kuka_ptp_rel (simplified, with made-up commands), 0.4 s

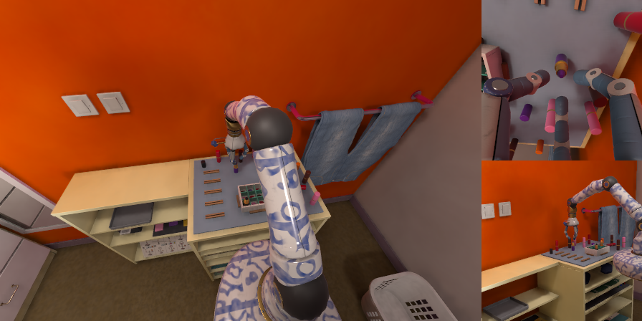R joints -7 39 -2 81 1 60 28, 595 59 947, 0 0 -100, 92 -39 0, 34, tips 0 -25 146, 21 13 147, -22 13 146. Torso joints 527. Base. Camera 19 137 1551, 67 -12 -73, -18 -98 0

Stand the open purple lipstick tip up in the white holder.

PTP_REL {A1 -0.05, A2 2.31, A3 0.02, A4 1.80, A5 0.09, A6 -4.11, A7 0.00}
GRIP(18.5)
SET_thumb({thumb_x 0.0, thumb_y 6.1, thumb_z 0.0})
SET_index({index_x -5.3, index_y -3.0, index_z 0.1})
SET_middle({middle_x 4.3, middle_y -2.2, middle_z 0.0})
